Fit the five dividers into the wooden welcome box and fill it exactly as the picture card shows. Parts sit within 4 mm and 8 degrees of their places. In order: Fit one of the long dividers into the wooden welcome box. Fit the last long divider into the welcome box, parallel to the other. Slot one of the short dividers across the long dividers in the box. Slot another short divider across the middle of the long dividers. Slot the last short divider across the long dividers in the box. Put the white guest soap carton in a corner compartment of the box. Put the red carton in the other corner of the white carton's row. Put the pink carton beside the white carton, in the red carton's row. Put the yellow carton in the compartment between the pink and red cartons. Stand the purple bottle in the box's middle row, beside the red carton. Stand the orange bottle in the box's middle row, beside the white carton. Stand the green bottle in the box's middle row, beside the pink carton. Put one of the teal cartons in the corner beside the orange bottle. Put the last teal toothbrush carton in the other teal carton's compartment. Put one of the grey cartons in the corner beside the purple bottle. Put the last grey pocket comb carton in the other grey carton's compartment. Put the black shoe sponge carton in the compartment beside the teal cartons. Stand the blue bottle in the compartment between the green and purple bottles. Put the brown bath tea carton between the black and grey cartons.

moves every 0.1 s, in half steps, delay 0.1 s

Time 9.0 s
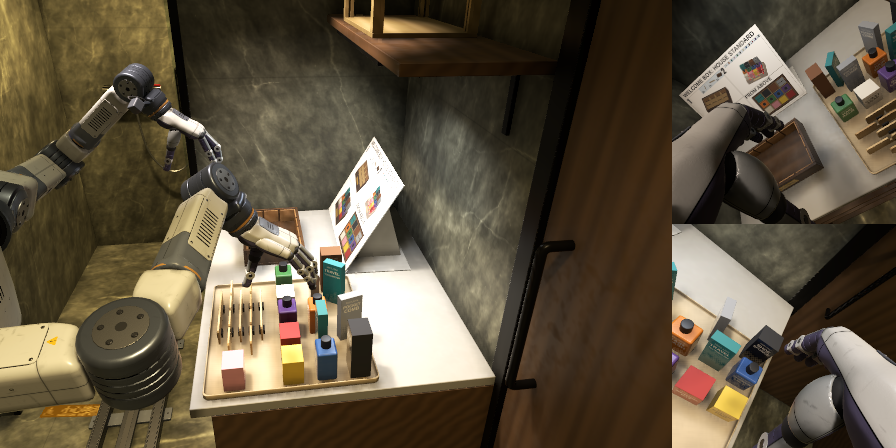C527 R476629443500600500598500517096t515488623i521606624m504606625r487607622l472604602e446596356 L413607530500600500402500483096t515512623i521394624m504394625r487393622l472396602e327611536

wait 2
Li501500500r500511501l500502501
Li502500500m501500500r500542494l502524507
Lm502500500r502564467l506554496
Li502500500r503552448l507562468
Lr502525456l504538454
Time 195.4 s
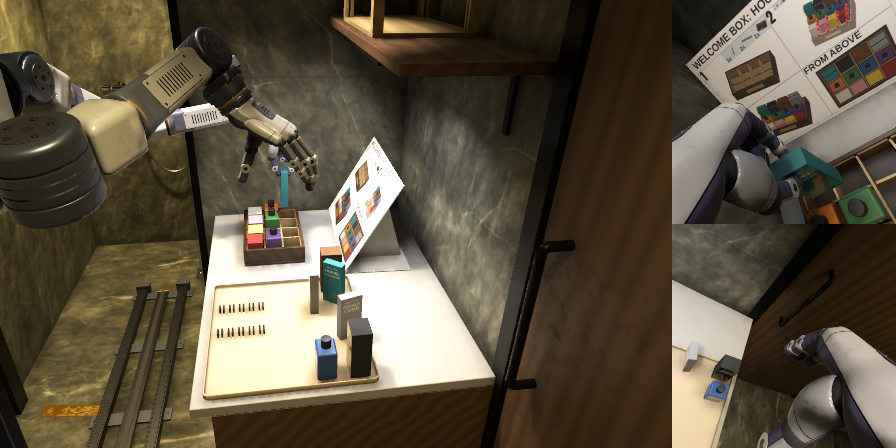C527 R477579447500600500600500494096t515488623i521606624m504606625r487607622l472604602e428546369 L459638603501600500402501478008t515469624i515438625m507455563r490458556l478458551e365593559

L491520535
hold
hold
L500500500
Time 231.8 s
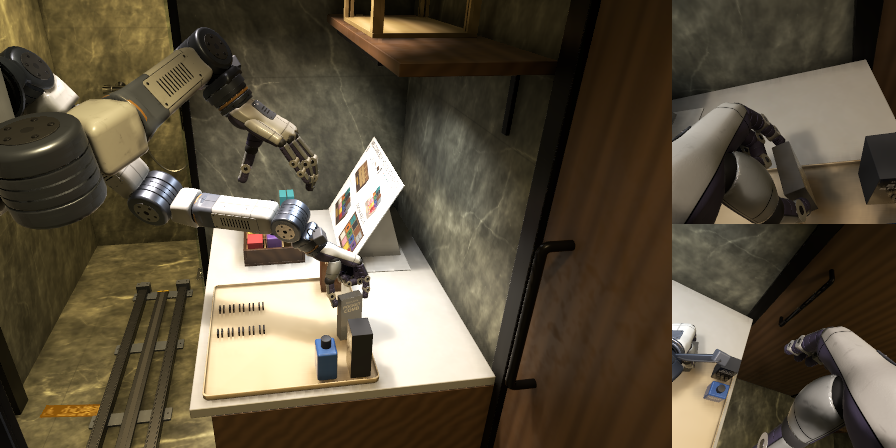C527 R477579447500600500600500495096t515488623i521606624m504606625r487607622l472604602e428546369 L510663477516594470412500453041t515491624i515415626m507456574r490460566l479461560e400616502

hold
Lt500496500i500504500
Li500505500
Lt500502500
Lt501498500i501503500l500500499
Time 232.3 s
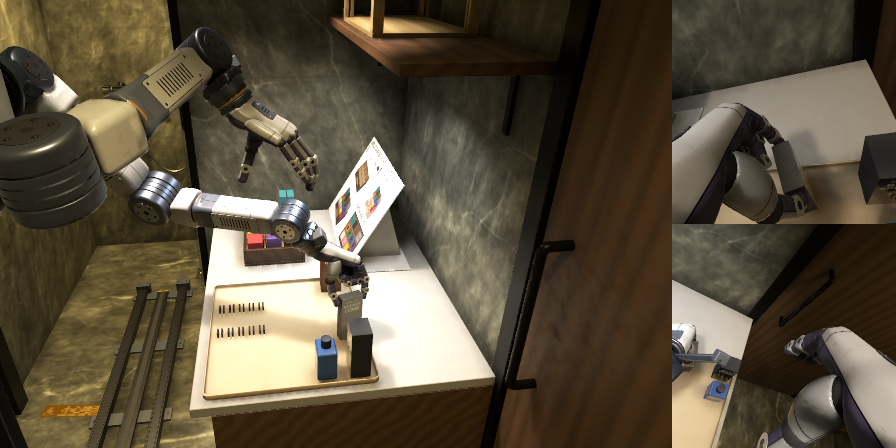C527 R477579447500600500600500495096t515488623i521606624m504606625r487607622l472604602e428546369 L510663477516594470412500453033t515486624i514421626m507456574r490460566l479461560e400616502

Lt501492499i501506499m500500498r500500498l500500498
Lt501486499i501509499m500500497r500500497l501500497
Lt500488499m500500497
L500486500t500487498i501512498m500500497r500500497l501499497
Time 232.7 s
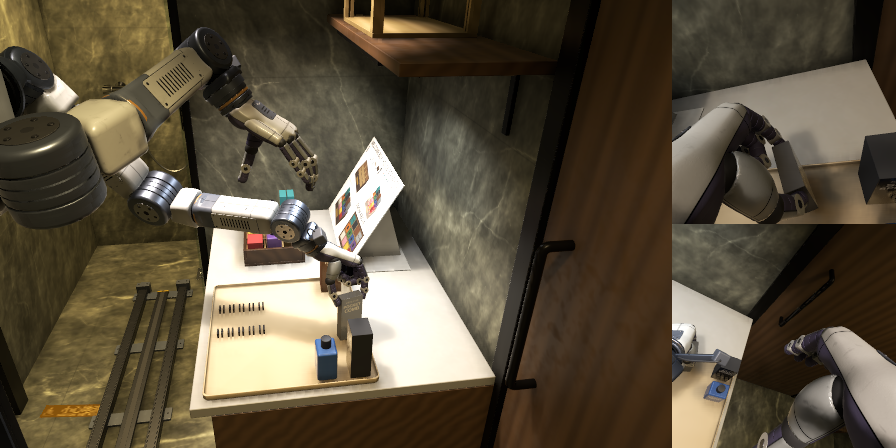C527 R477579447500600500600500494096t515488623i521606624m504606625r487607622l472604602e428546369 L510663477516594470412500453031t515484624i515421626m507456571r490460564l479461557e400616502

L500462500i501513498m500500497r500500497
L501434502m500500497l500500498
L501412504m500500497r500500497l500500498
L499402518500494500500
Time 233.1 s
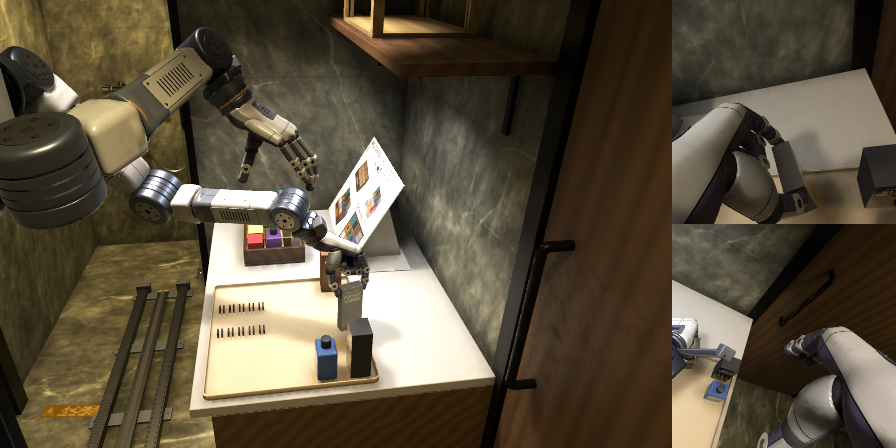C527 R477579447500600500600500495096t515488623i521606624m504606625r487607622l472604602e428546369 L510651477516594470412500453030t515484624i515422625m507456567r490460561l479460555e401615504

L497408543500484500500t501488499m500500497r500499497l500499498
L494426571500474500500
L493448597500468500500m500500497r500499498l500499498
L492466611500462500500e494492538
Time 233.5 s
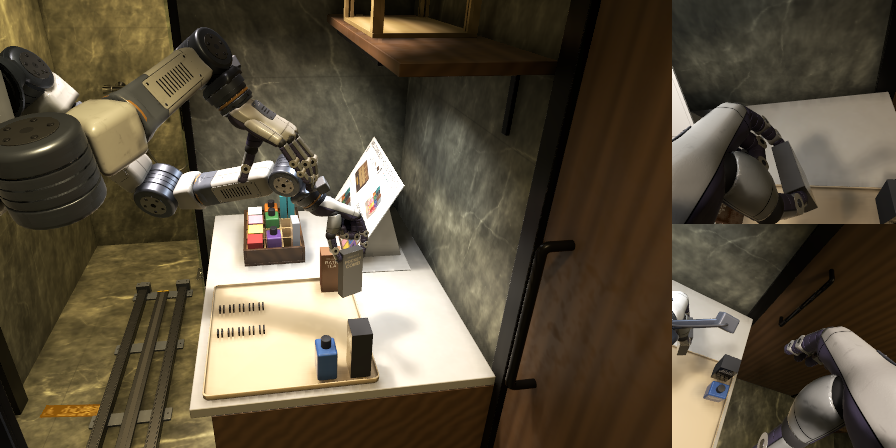C527 R477579447500600500600500495096t515488623i521606624m504606625r487607622l472604602e428546369 L510636490521594473420501440031t515484624i515422625m507456564r490459558l478459552e401613508

L490472617500460500500
L484474616500458500500m500499499r499499499l500499499
L477474610500458500500
L470474606500458500500
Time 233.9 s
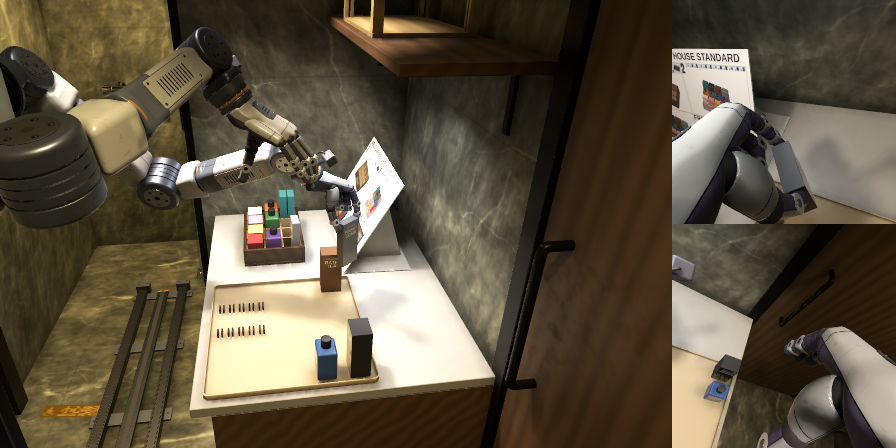C527 R477579447500600500600500495096t515488623i521606624m504606625r487607622l472604602e428546369 L507631513528594479440500420031t515484624i515422625m507455563r490458556l478458551e399612515

L465472602500458500500
L456474598501458502500
L446474595501458502500e481498532
L437474589500460500500
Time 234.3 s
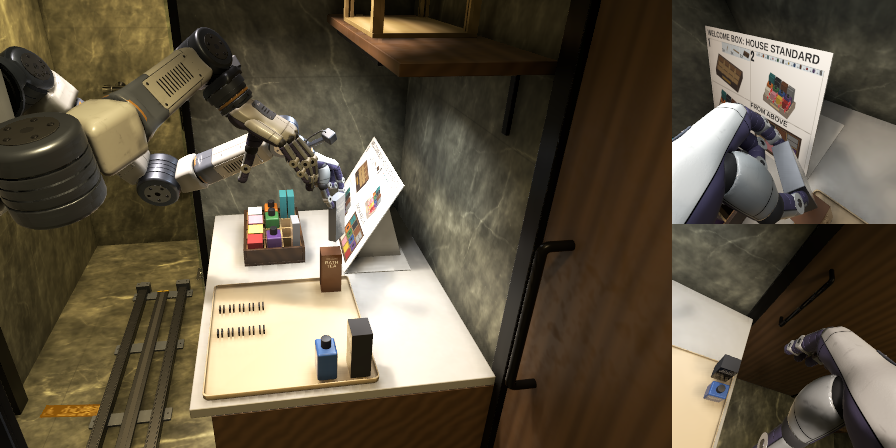C527 R477579447500600500600500495096t515488623i521606624m504606625r487607622l472604602e428546369 L498625533532594488465500406031t515484624i515422625m507455563r490458556l478458551e396612521

L426472584500458500500
L418474576499460502500
L411474572501460502500
L410478569502460501500
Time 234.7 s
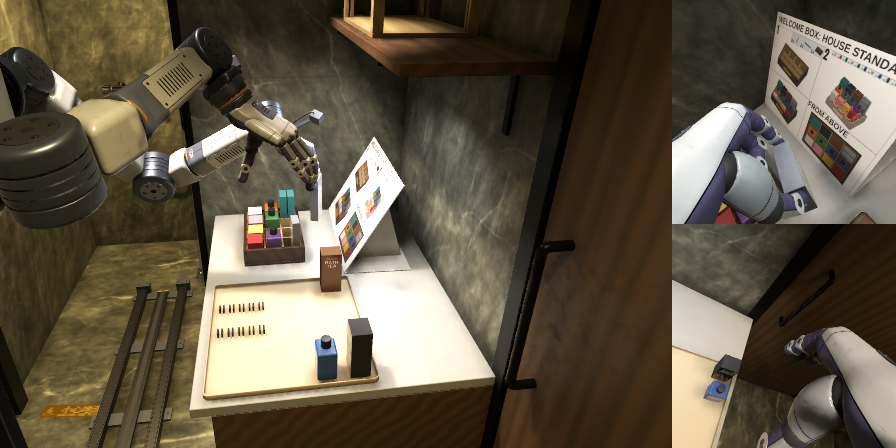C527 R477579447500600500600500495096t515488623i521606624m504606625r487607622l472604602e428546369 L482620550535594498493500400031t515484624i515422625m507455563r490458556l478458551e390613526

L410484569500460500500e460506527
L420506560499464502500
L441538544499474502500
L467562524499486502500
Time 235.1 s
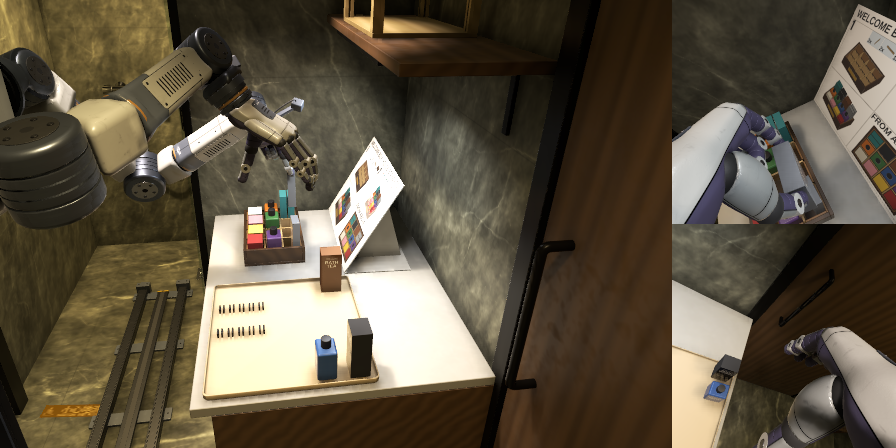C527 R476579447500600500600500495096t515488623i521606624m504606625r487607622l472604602e428546369 L467620562534594506517500401031t515484624i515422625m507455563r490458556l478458551e382616530

L485564511
L498546501
hold
L501506498
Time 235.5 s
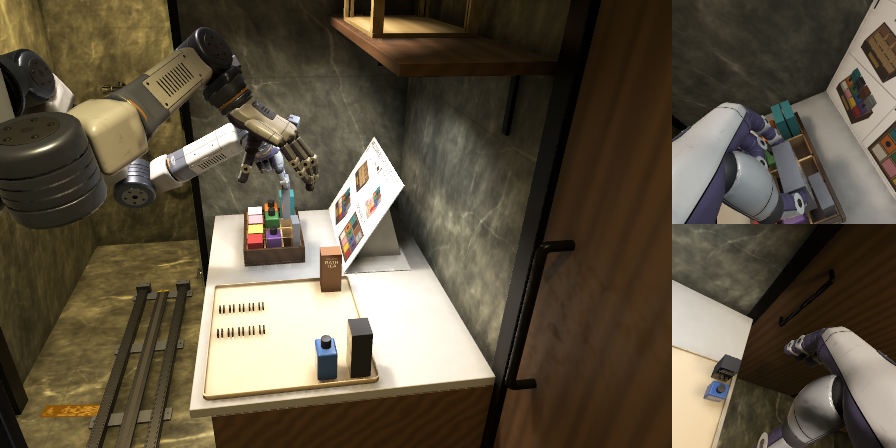C527 R477579447500600500600500494096t515488623i521606624m504606625r487607622l472604602e428546369 L465630563534594507519500402031t515484624i515422625m507455563r490458556l478458551e377618528

L498500499500498500500
hold
hold
L498514499
